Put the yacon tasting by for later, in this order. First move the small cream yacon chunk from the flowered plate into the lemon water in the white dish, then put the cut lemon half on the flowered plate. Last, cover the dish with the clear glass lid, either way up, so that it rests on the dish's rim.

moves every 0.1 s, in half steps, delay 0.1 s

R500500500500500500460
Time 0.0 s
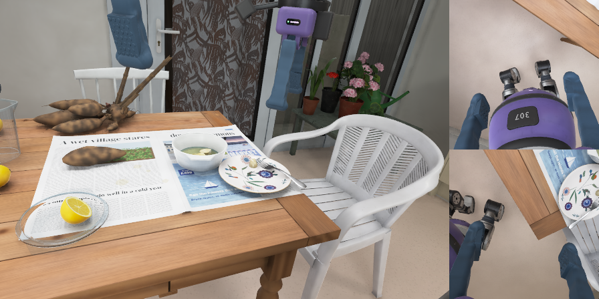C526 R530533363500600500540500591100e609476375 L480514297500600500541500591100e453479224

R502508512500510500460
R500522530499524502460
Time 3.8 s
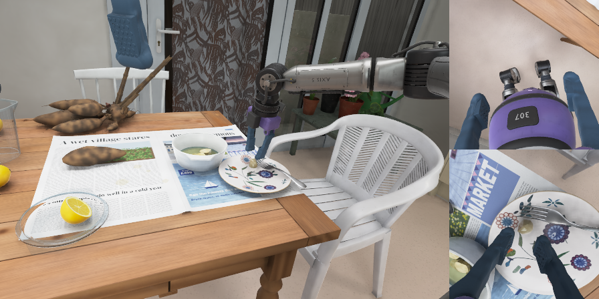C526 R532594433493599512556514418028e603521387 L480514297500600500541500591100e453479224

R499536502
R500532500
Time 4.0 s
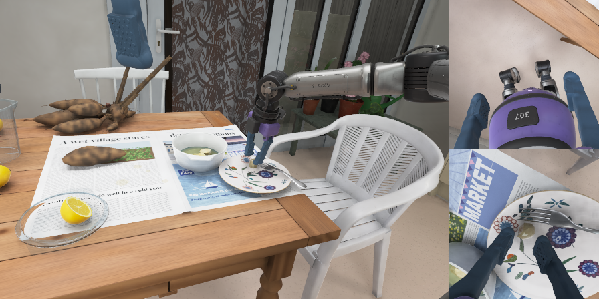C526 R531598433490599512553515416028e603522386 L480514297500600500541500591100e453479224

R499524502
R500512500
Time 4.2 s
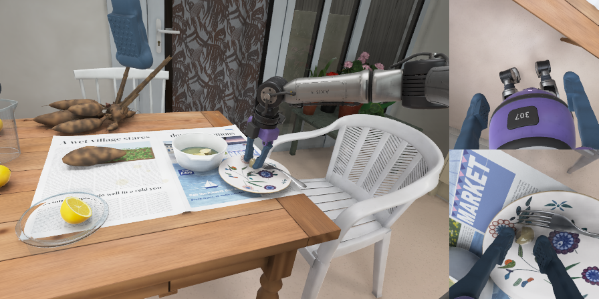C526 R531601433490599512553515416028e603525386 L480514297500600500541500591100e453479224

R500504500
hold
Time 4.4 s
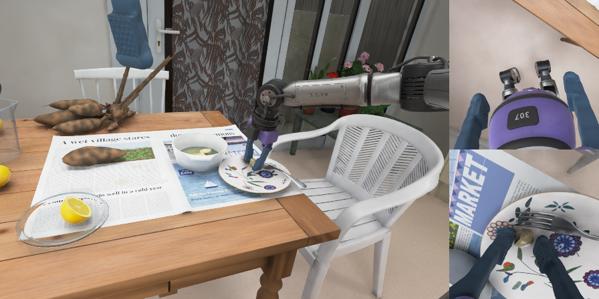C526 R531602433490599512553515417028e602527386 L480514297500600500541500591100e453479224

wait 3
R500500500500500500489
hold
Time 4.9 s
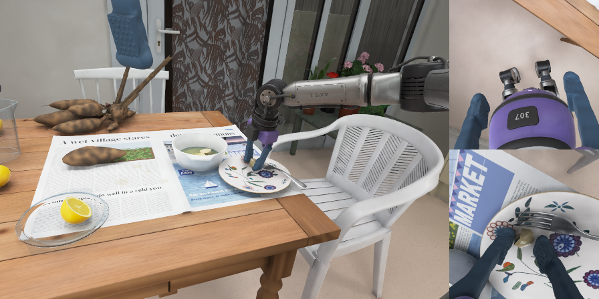C526 R531602433490599512553516417028e602527386 L480514297500600500541500591100e453479224

hold
hold
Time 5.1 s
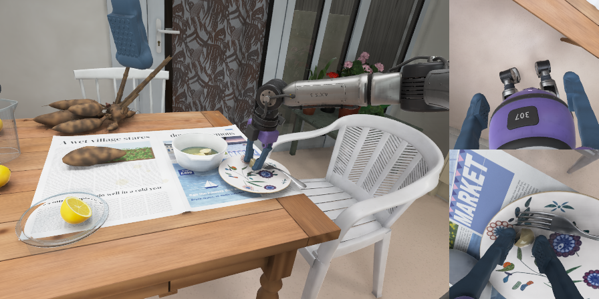C526 R531602433490599512553515417023e602527386 L480514297500600500541500591100e453479224

hold
R500500500500500500495
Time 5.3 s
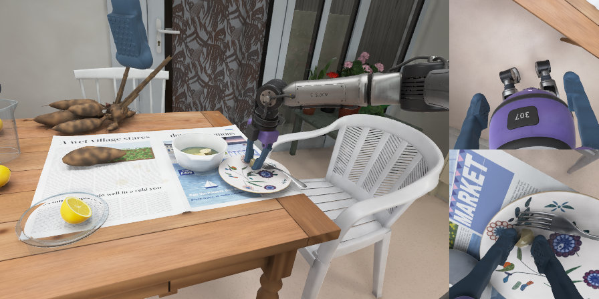C526 R531602433490599512553515417021e602527386 L480514297500600500541500591100e453479224

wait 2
R499482502502504501500
R499460502501508503500
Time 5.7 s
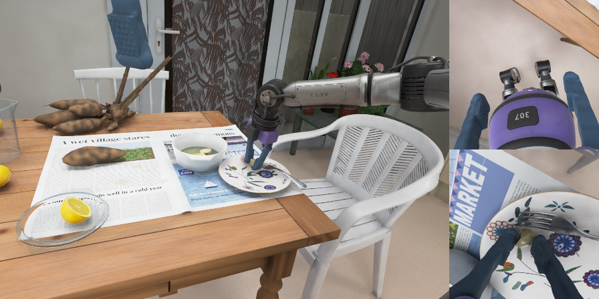C526 R531602433490599512552515416021e603527386 L480514297500600500541500591100e453479224

R496434500500514504500
R489422500500518504500e488390508
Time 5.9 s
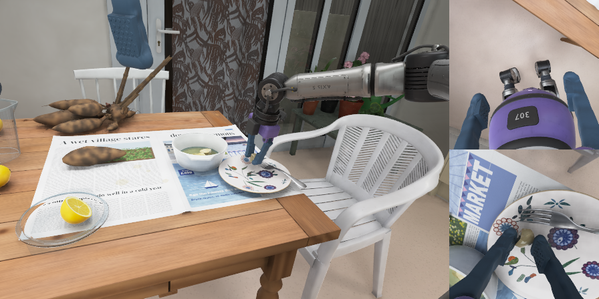C526 R531597433489599513549517414021e603522386 L480514297500600500541500591100e453479224

R470430500500520504500e500496500
R450444505501522507500e495608496 Le500502500
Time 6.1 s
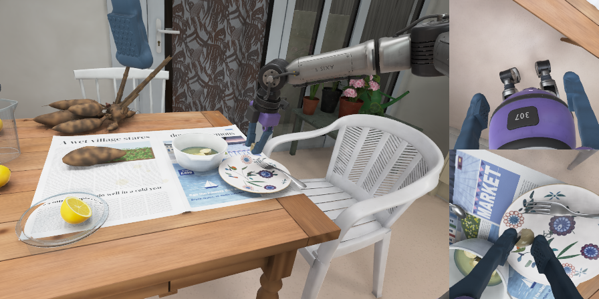C526 R529587434489598515542518411021e602509387 L480514297500600500540500591100e453479224

R436468507501522507500
R421484507502520505500
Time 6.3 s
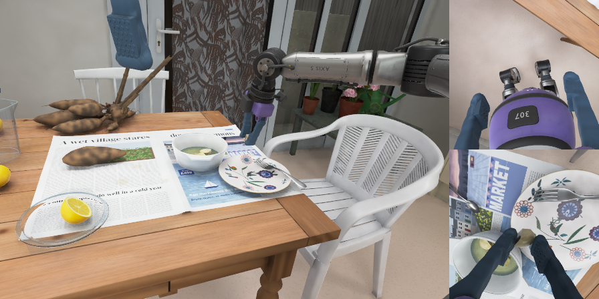C526 R523582434487598516534520408021e602520387 L480514297500600500541500591100e453480224

R414500502503520503500
R404502505504520506500
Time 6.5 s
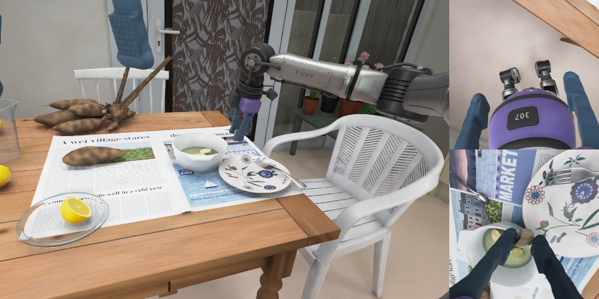C526 R515581435487598517526520406021e595532387 L480515297500600500541500591100e453479224

R400504505504520506500
R397506506504520506500
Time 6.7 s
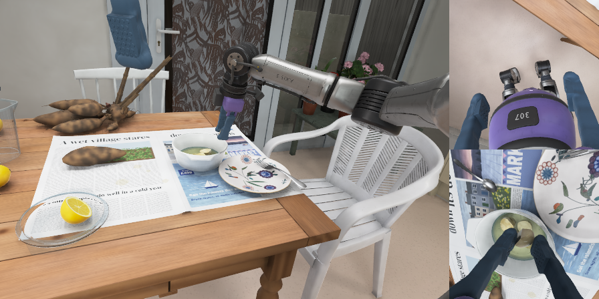C526 R504582435486597519519522404021e584539387 L480514297500600500540500591100e453479224

R402508506504520506500
R420510505502516505500
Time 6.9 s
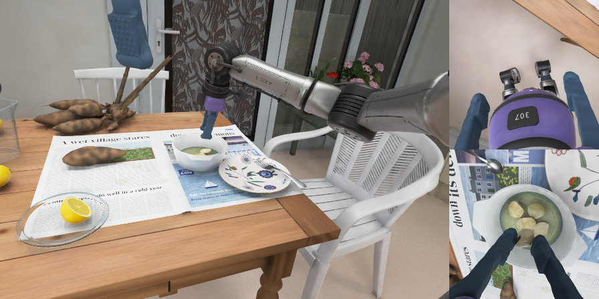C526 R493582436486597521511523403021e573543386 L480514297500600500541500591100e453479224

R440510503502512505500
R469508502
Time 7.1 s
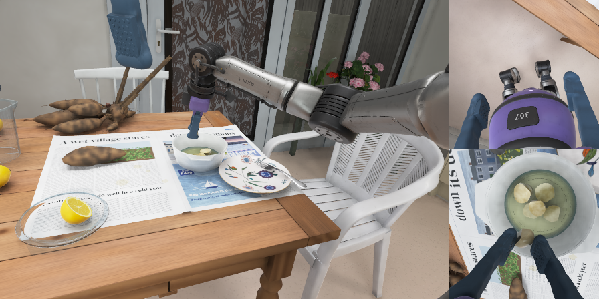C526 R485583437486596522505523403021e563544385 L480514297500600500541500591100e453479224

R489504500502502501500
R500500500
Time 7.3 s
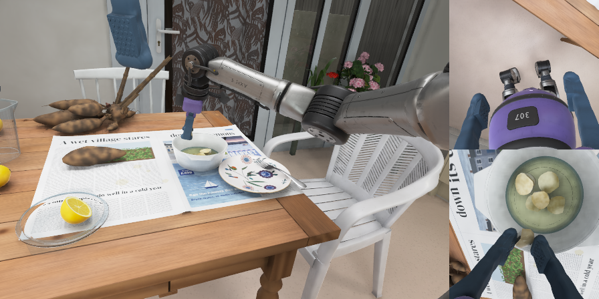C526 R483584437485596523503524403021e559545384 L480514297500600500541500591100e453479224

hold
hold
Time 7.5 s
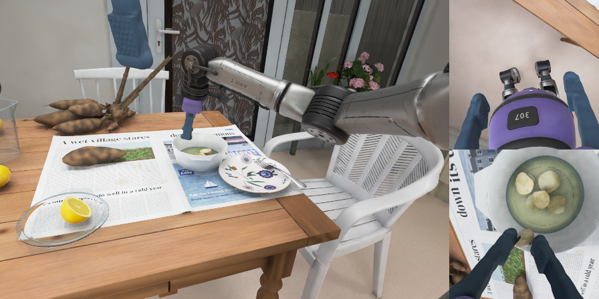C526 R483584437485596524503524403021e559545384 L480514297500600500541500591100e453479224

hold
hold
R502502501
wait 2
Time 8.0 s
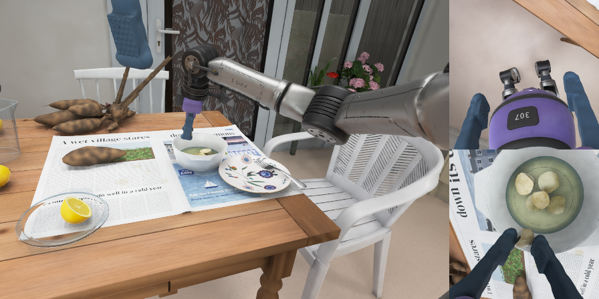C526 R483584437485596523503524403021e559545384 L480514297500600500541500591100e453479224

R500500500498498499500
R500512496490490493500
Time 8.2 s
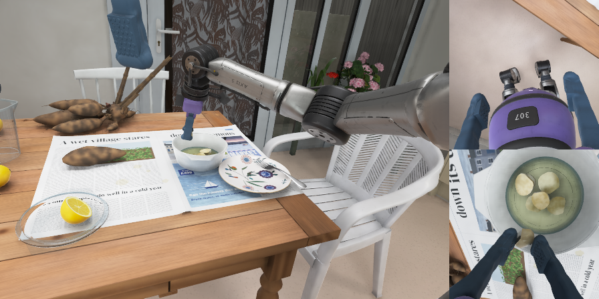C526 R483584437485596523503524403021e560545384 L480514297500600500541500591100e453479224

R499526493482480486500
R498532490481476483500
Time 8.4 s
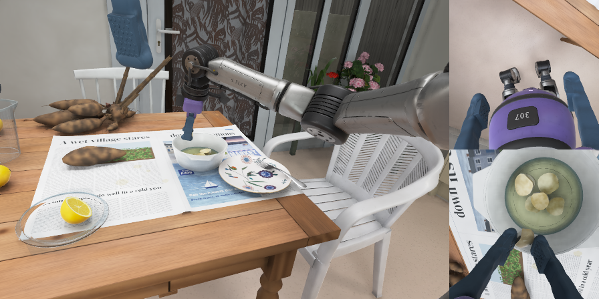C526 R483585437486597520506521402021e558544384 L480514297500600500541500591100e453479224

R498530490481476483500
R499536491483478484500
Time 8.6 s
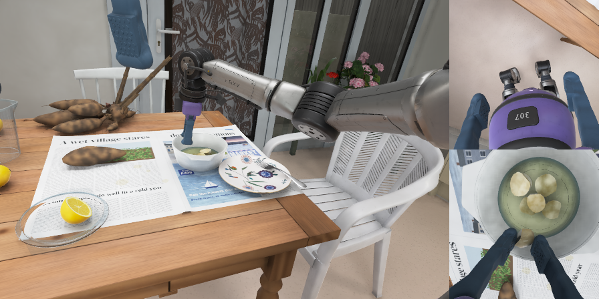C526 R483589436491599511517513402021e553543384 L480514297500600500541500591100e453479224

R499542493486482487500
R500544496492490492500
